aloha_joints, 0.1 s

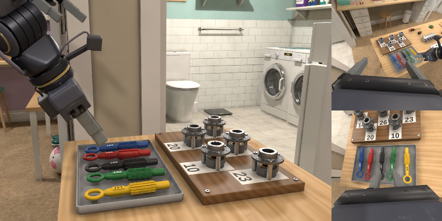R joints -24 33 -4 129 61 -17 126, 438 -68 102, 51 18 -84, 13 -98 -13, 32. L joints -3 -19 -10 129 21 28 119, 399 225 318, 70 -37 -62, -48 -88 -2, 110. Torso joints 496. Camera 408 -646 288, 26 93 -24, 96 -27 1
[-0.045, -0.331, -0.172, 2.246, 0.374, 0.492, 2.081, 1.00, -0.415, 0.568, -0.077, 2.252, 1.070, -0.293, 2.196, 0.29, 0.496]

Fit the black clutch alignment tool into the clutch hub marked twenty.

[-0.048, -0.331, -0.174, 2.246, 0.377, 0.493, 2.078, 1.00, -0.520, 0.740, -0.056, 2.190, 1.144, -0.464, 2.296, 0.29, 0.496]
